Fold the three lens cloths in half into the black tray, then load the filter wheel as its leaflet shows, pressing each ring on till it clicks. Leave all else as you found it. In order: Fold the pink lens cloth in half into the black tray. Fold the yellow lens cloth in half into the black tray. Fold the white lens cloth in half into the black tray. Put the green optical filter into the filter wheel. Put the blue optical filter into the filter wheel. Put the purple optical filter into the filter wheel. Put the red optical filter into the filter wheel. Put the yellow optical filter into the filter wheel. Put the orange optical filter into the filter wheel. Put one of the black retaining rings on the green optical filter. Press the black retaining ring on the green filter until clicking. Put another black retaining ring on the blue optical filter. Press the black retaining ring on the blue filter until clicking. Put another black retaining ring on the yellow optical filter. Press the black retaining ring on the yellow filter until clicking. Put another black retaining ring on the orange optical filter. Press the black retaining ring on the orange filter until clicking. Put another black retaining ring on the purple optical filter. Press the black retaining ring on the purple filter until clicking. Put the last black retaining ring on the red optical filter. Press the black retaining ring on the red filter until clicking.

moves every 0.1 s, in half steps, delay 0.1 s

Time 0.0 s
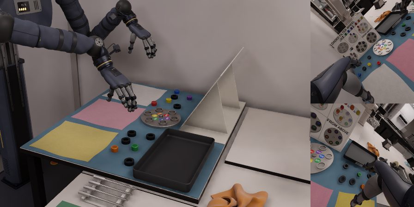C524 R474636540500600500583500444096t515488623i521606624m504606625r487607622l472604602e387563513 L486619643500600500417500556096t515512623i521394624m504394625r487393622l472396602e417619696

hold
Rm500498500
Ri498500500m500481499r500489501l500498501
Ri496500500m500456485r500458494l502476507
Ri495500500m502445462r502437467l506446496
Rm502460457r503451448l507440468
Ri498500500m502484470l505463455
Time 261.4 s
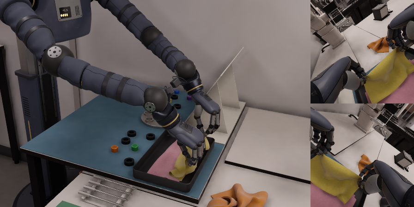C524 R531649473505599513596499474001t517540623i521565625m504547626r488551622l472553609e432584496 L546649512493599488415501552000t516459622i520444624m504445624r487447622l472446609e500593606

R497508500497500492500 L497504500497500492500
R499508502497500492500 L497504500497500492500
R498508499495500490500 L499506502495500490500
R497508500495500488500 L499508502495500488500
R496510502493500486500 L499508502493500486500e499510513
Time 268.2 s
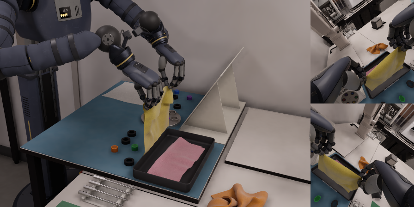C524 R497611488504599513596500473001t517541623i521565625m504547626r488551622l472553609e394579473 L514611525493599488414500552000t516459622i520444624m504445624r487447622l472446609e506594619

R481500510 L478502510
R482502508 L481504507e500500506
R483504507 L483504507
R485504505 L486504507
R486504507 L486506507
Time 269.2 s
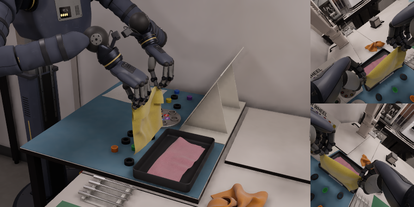C524 R490613491504599513596500473001t517541623i521565625m504547626r488551622l472553609e387579472 L506614529492599488414500552000t516459622i520444624m504445624r487447622l472446609e504596621

R493506502 L492506503
R495506503 L493506502
R495506503 L495506503
hold
R499502502
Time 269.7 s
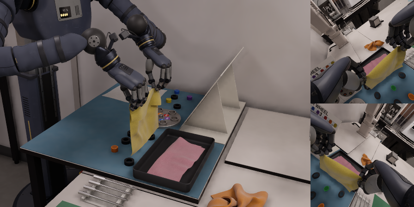C524 R488614492504599513596500473001t517541623i521565625m504547626r488551622l472553609e385580473 L504616530492599488414500552000t516459622i520444624m504445624r487447622l472446609e504597622

L500500500
hold
hold
hold
hold
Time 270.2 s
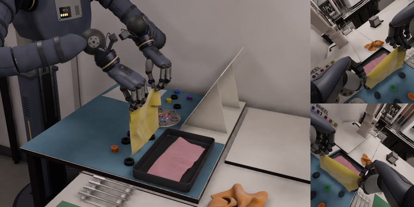C524 R488614492504599513596500473001t517541623i521565625m504547626r488551622l472553609e385580473 L504616530492599488414500552000t516459622i520444624m504445624r487447622l472446609e504597622

hold
hold
R500504500 L497504500
R500508500 L497508500
R500510500 L496510502
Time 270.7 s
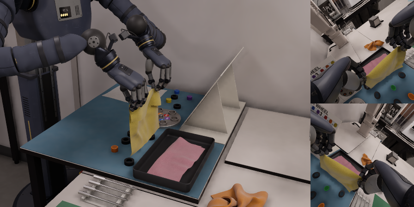C524 R488615492504599513596500473001t517541623i521565625m504547626r488551622l472553609e385580473 L504616530492599488415500552000t516459622i520444624m504445624r487447622l472446609e503598622

R500508500 L497510503
R500510500 L497510503
R499510502 L497510503
R499510502 L496510502
R500512500 L497512500
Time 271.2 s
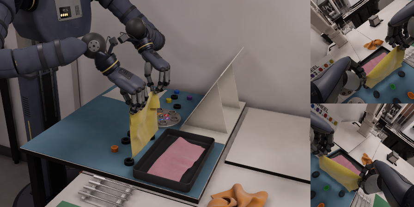C524 R488618492504599513596500473001t517541623i521565625m504547626r488551622l472553609e385581473 L503619530492599488414500552000t516459622i520444624m504445624r487447622l472446609e502599623

R500512500 L497512500
R500512500 L497512500
R500512500 L499512502
R500512500e498498499 L499512502
R500512500 L499512502
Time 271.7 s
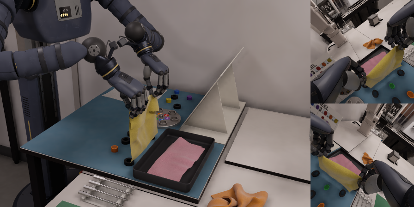C524 R488621492504599513596500473001t517541623i521565625m504547626r488551622l472553609e384582473 L502622530492599488415500552000t516459622i520444624m504445624r487447622l472446609e501600624

R498510499 L499512502
R500510500 L500512500
R500508500 L500510500
R503508500 L503508500
R507506498 L510506498
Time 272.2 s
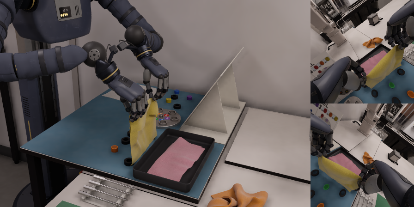C524 R488624492504599513596500473001t517541623i521565625m504547626r488551622l472553609e384582474 L502625530492599488414500552000t516459622i520444624m504445624r487447622l472446609e501601625

R517504493 L519504493
R525504490 L529502488
R530504487 L534504485
R533504487 L536504484
R532506485 L536506484e511488494
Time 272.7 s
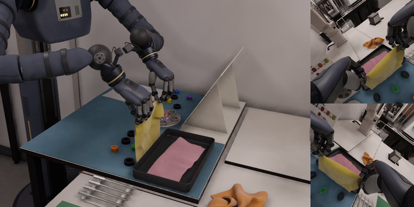C524 R495625489503599513596500473001t517541623i521565625m504547626r488551622l472553609e390583475 L510627527492599488414499552000t516459622i520444624m504445624r487447622l472446609e502600624

R533508487 L534508485
R534510485 L536512486
R534514485 L534512485
R533518487 L533514487
R533520487 L530518487
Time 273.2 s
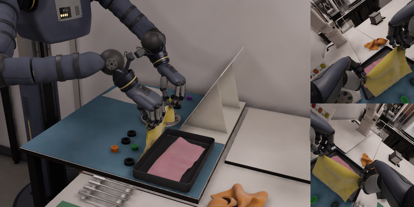C524 R503628486503599513596500473001t517541623i521565625m504547626r488551622l472553609e398585477 L518629523492599488415499552000t516459622i520444624m504445624r487447622l472446609e503598622

R529522488 L528522490
R525526490 L525526490
R522532490 L522530490
R522534490 L519532490
R521536492 L518534492
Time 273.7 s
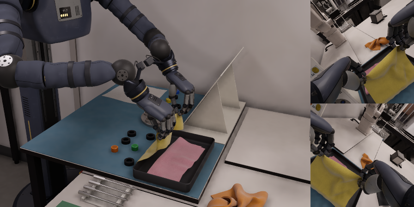C524 R510635482503599513596500474001t517541623i521565625m504547626r488551622l472553609e405587481 L525636520492599488415499552000t516459622i520444624m504445624r487447622l472446609e502598619

R518536492 L519536493
R518536492 L518534495
R518534492 L517532493
R519530493 L515530492
R518528492 L517528493
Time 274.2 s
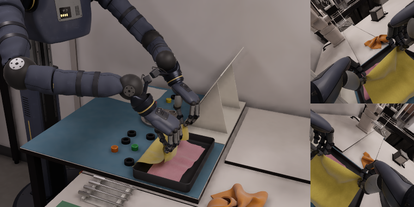C524 R515645480503599513596500473001t517541623i521565625m504547626r488551622l472553609e411589485 L530645518492599488415499552000t516459622i520444624m504445624r487447622l472446609e501599617

R518526492 L518524495e501494490
R519526493 L517522493
R517524493 L515522492
R514522493 L514522493
R510520495 L511518496
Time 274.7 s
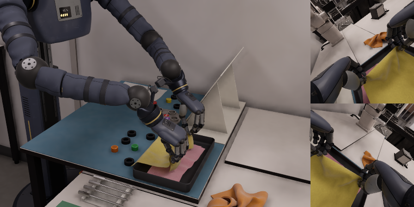C524 R520652478503599513596500474001t517541623i521565625m504547626r488551622l472553609e417590489 L535653516492599488415499552000t516459622i520444624m504445624r487447622l472446609e500598614

R510518495 L508516497
R508516497 L508514497
R507514498 L507512498
R507512498 L505510497
R504510498 L504510498
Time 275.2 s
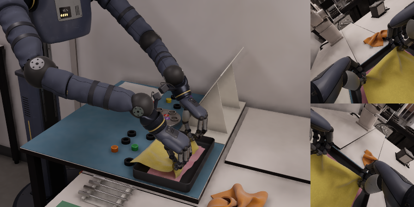C524 R522657477503599513596500473001t517541623i521565625m504547626r488551622l472553609e421591492 L537656516492599488415500552000t516459622i520444624m504445624r487447622l472446609e499598612

R503508497500500500500 L504510498
R503508500 L503510500
R504508498 L501508498
R503508500 L503506500
R501506498 L503506500
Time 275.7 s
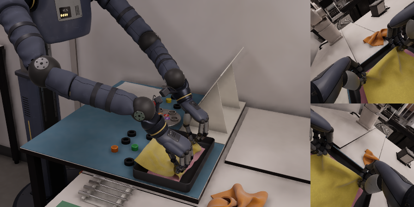C524 R523659477503599514596500474001t517541623i521565625m504547626r488551622l472553609e423591494 L538659515492599488415500552000t516459622i520444624m504445624r487447622l472446609e498598611

R501506498 L501506498
R501504498 L501506498
R502504501
R502502501 L502502501
hold
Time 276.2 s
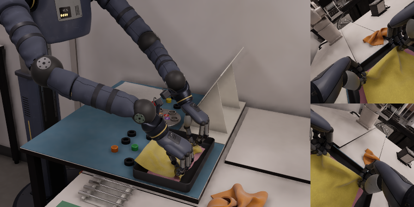C524 R524660477504599513596500474001t517541623i521565625m504547626r488551622l472553609e424591495 L538660515492599488415500552000t516459622i520444624m504445624r487447622l472446609e498598610

hold
hold
hold
R496494502 L497494500
R493490502 L495490503
R492488503 L493488505
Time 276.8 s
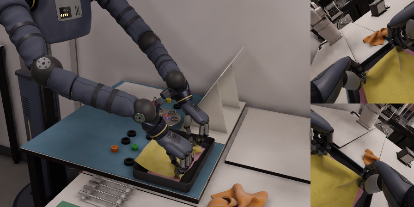C524 R523659477504599513596500474001t517541623i521565625m504547626r488551622l472553609e423591494 L538659515493599488414500552000t516459622i520444624m504445624r487447622l472446609e498598611

R492486503 L492486503
R492486503e485494484 L492486503
R492486503 L492486503
R492484503 L492486503
R490484505 L492484503
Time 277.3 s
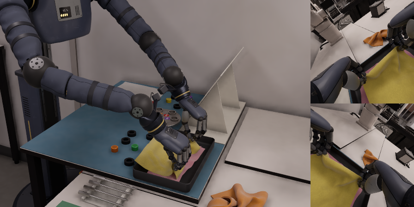C524 R521655478504599513596500473001t517541623i521565625m504547626r488551622l472553609e419590490 L536655516493599488414500552000t516459622i520444624m504445624r487447622l472446609e499599613

R489482504 L490482505
R489480506 L488482505
R488478505 L488480505
R488478505 L488478505
R486476507 L488476505
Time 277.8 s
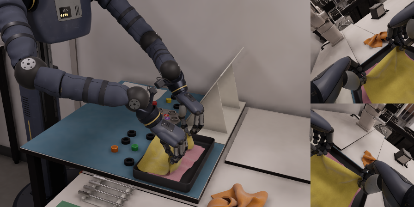C524 R518650479504599513596500473001t517541623i521565625m504547626r488551622l472553609e414590487 L533651517493599488414500552000t516459622i520444624m504445624r487447622l472446609e500599616

R485474508 L486474507e509494511
R483472507 L485472508e511494512
R482470508 L483472507
R482468508 L483470507
R479464508 L481466507
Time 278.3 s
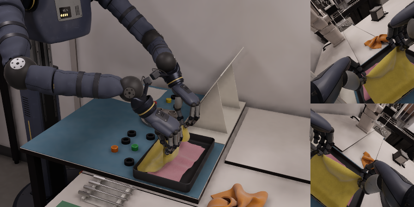C524 R514643481504599513596500473001t517541623i521565625m504547626r488551622l472553609e408588483 L529643519493599488414500552000t516459622i520444624m504445624r487447622l472446609e501598618

R476460509 L479462508
R478456510 L478460510
R477450511 L478454510
R474444512 L477450511
R473440513 L474446512
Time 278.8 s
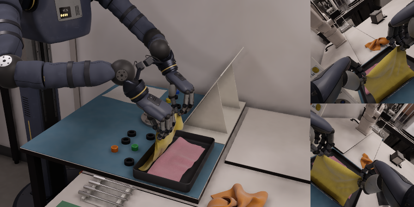C524 R507630484504599513596500473001t517541623i521565625m504547626r488551622l472553609e401585478 L523632522493599488414500552000t516459622i520444624m504445624r487447622l472446609e503598621

R471440512e476474479 L474446512e513486503
R470442513 L471448512
R468448515 L470452513
R467458516 L467462513
R463468515 L466470515
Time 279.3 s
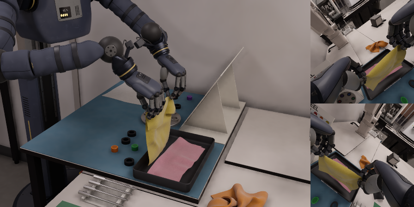C524 R499616487504599513596500473001t517541623i521565625m504547626r488551622l472553609e395580474 L515619525493599488414500552000t516459622i520444624m504445624r487447622l472446609e505595621

R457478518 L459478517
R453484520 L453484520
R457486518 L456490520
R464492516 L464492516
R481506510 L478502510
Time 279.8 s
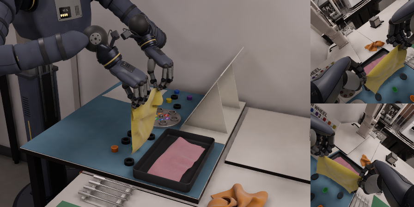C524 R487612492504599513596500473001t517541623i521565625m504547626r488551622l472553609e385578472 L503614530493599488414500552000t516459622i520444624m504445624r487447622l472446609e504597622

R495520503 L490516502
R500538500 L499532502
R501552498 L500542500e495510514
R501556498 L499546502
R504550498 L500542500
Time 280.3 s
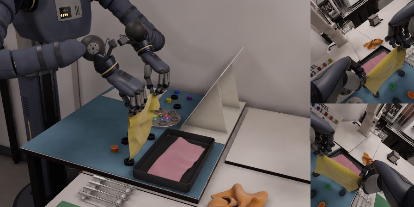C524 R487622492503599513596500474001t517541623i521565625m504547626r488551622l472553609e384582473 L503623530492599488415500552000t516459622i520444624m504445624r487447622l472446609e502600624

R512542495 L511536496
R522532493 L524528491
R530528487 L533526487
R534526485 L536526484
R532528485 L534528485
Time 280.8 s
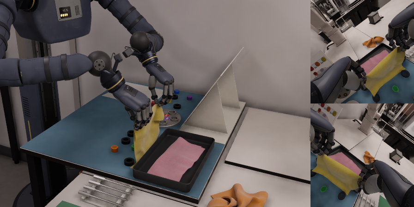C524 R493631490503599514596500474001t517541623i521565625m504547626r488551622l472553609e389586476 L509631528492599488414499552000t516459622i520445624m504445624r487447622l472446609e501601625

R529530488 L530530487
R526534488 L529532488
R526534488e525506508 L527534487
R525534490 L526534488
R525534490 L525534490
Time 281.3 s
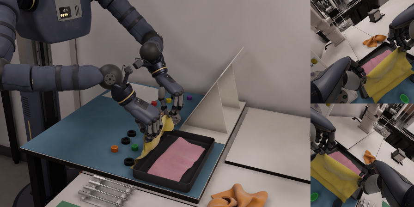C524 R501640486503599514596500474001t517541623i521565625m504547626r488551622l472553609e395588479 L517640524492599488415499552000t516459622i520444624m504445624r487447622l472446609e500601624

R525534490 L525534490
R525534490 L524534491e501498493
R522530490 L524532491
R521530492 L522530490
R518526492 L518526492
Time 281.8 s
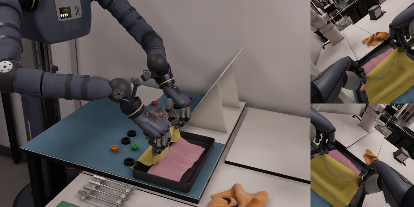C524 R507649484503599514596500474001t517541623i521565625m504547626r488551622l472553609e402591482 L523649521492599488415499552000t516459622i520444624m504445624r487447622l472446609e500601621

R517524493 L517522493
R515520495 L515520495
R512518495 L514516493
R512516495 L512514495
R511514494 L510514495
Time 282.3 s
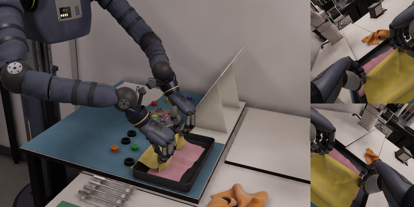C524 R511654482503599513596500474000t517541622i521565625m504547626r488551622l472553609e407592485 L527654520492599488415500552000t516459622i520444624m504445624r487447622l472446609e499601619

R510512495 L511514496
R510512498 L510512495
R508512497 L508510497
R508510497 L507510498
R507508498 L507508498
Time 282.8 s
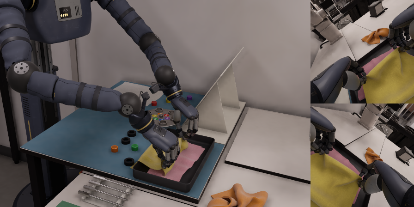C524 R514658481503599513596500474000t517541622i521565625m504547626r488551622l472553609e410593487 L530658519492599488415500552000t516459622i520444624m504445624r487447622l472446609e498601617

R507506498 L505506497
R505506497 L505506497
R505506497 L505506497
R505506497 L507506498
R504506498 L506506500
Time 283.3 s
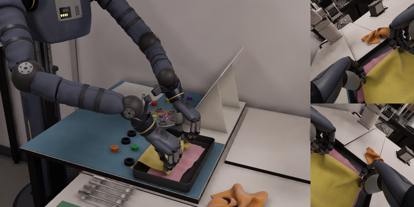C524 R515659480504599513596500474000t517541622i521565625m504547626r488551622l472553609e413593489 L531659518492599488415500552000t516459622i520444624m504445624r487447622l472446609e498601615

hold
R500500500
hold
hold
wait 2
R504500498 L504502498
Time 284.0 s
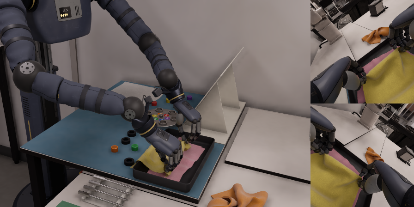C524 R515660480504599513596500473000t517541622i521565625m504547626r488551622l472553609e413593489 L532660518492599488414500552000t516459622i520444624m504445624r487447622l472446609e498601615

R508502497 L508502497
R515502495 L514502493
R519502493 L518502492
R521504492 L521502492
R519504490 L521502492
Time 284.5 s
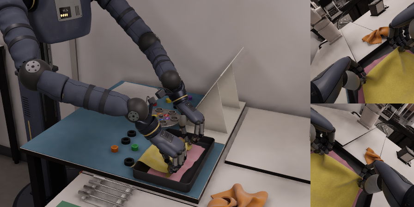C524 R519661479503599514596500474000t517541622i521565625m504547626r488551622l472553609e418592491 L535661516492599488414500552000t516459622i520444624m504445624r487447622l472446609e498600612

R517502493 L517502493
R511500496 L510502495
R504502498
L501500498
hold
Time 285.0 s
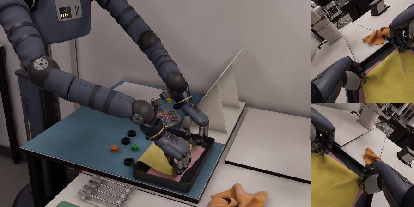C524 R522661477503599513596500473000t517541622i521565625m504547626r488551622l472553609e422591493 L538661515492599488414500552000t516459622i520444624m504445624r487447622l472446609e498598610

hold
hold
hold
R503500500 L502502501
R505502497 L503502500
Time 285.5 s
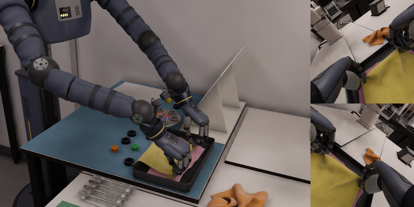C524 R522661477503599513596500473000t517541622i521565625m504547626r488551622l472553609e422591494 L538661515492599488414500552000t516459622i520444624m504445624r487447622l472446609e498598610

R511504496 L504504498
R512506495 L505506497
R512506495 L504506498
R508504497 L504502498
hold
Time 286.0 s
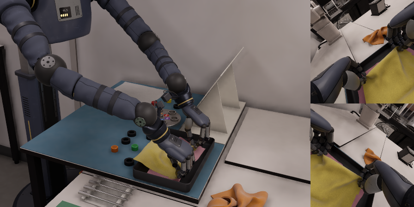C524 R525663476503599513596500474000t517541622i521565625m504547626r488551622l472553609e427590497 L539663514492599488415500552000t516459622i520444624m504445624r487447622l472446609e497598608

L500500500
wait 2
Rt499502499m500499498r500501500l500502501 Lt500499500i500501500m500499501r500499500l500499500
R500500500t498495501i500501501m500507500r500508500l499508501 Lt500505501i500496501m500495501r500493500l500493500
Rt498488502i500502501m500513500r500509499l500512500 Lt499512502i501490501m500490501r500492499l500491500
Rt498485502m500516500r500513500l500513500 Lt499514502i501489501m500489501r500489500l500488500
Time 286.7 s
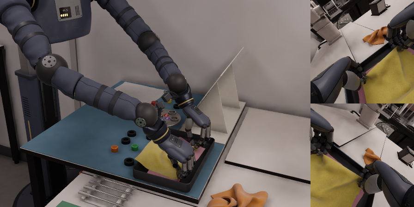C524 R525663476504599513596500474009t516536623i521567625m504554625r488557621l472560610e427590497 L539663514492599488414500552008t515463623i521440625m504440625r487442621l472440609e497598608

Rt499490501m500512500r500509500 Lr500490500
Rm500508500r500507500l500505500 Li500497500m500497500l500494500
Lr500497500
Rr500502500
hold
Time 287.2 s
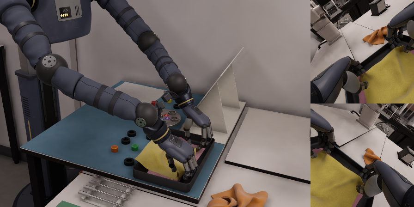C524 R525663476504599513596500473026t515526624i521567625m504567625r487568621l472569609e427590497 L539663514492599488414500552025t515473624i521433625m504433625r487432621l472431609e497598608

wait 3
R500496500t500492500i500508500m500508500r500508500l500508500 L500496500t500508500i500492500m500492500r500492500l500492500
R500494500 L500494500
R500492500 L500492500
R500490500 L499492502
R498488499 L499488502
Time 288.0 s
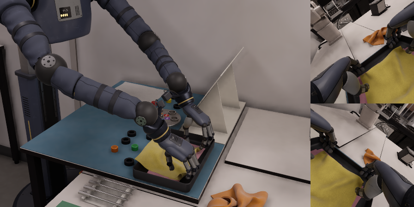C524 R525661476504599513596500473041t515519624i521575626m504575625r487575621l472577610e427590496 L539661514492599488414500552041t515481624i521425625m504425625r487424621l472423609e498598609

R497488500 L499488502
R499486502 L500486500
R499486502 L499486502
R497484503 L497484500e508494507
R495482503 L496482502e511494509
